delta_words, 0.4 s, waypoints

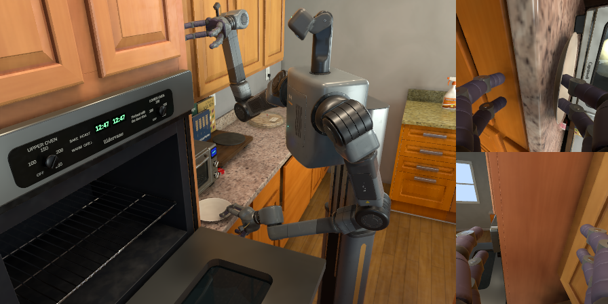R -130 140 1396, -64 16 -75, -77 -9 63, 151, tips 22 -87 176, 22 87 176, -22 87 176, -22 -87 176. L -28 976 1358, -69 50 52, -39 -86 31, 87, tips 22 53 176, 22 -53 176, -22 -53 176, -22 53 176. Camera 956, -2 41 91, 100 4 0

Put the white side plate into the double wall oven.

R right 1 L right 45 near 35 open 1t500500500i500500500r500501500
